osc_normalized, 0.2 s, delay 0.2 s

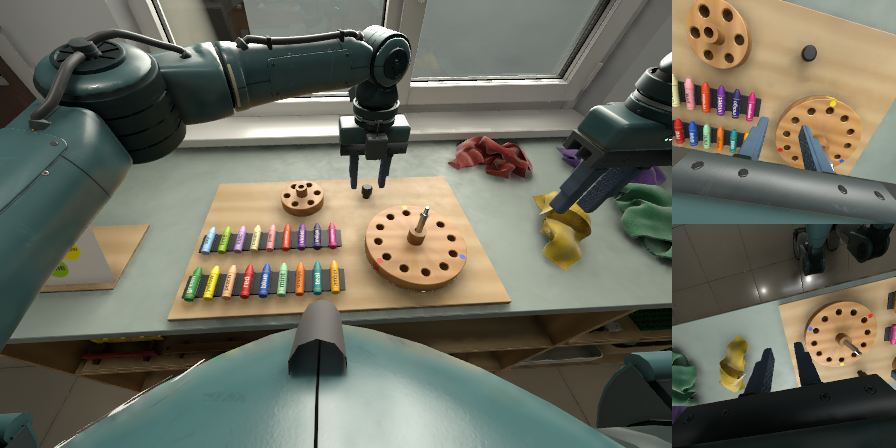R 335 -338 232, 0 0 -100, 0 100 0, 29. L 492 -86 151, -1 -1 -100, 0 -100 1, 43. Base. Head -3 49. Camera 107 -4 466, 66 -3 -75, -5 -100 0

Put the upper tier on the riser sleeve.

[0.000, 0.000, 0.000, 0.000, 0.000, 0.000, 0.48, 0.158, 0.230, -0.086, 0.000, 0.000, 0.000, 0.21, 0.000, 0.000, 0.000, 0.000, 0.000]
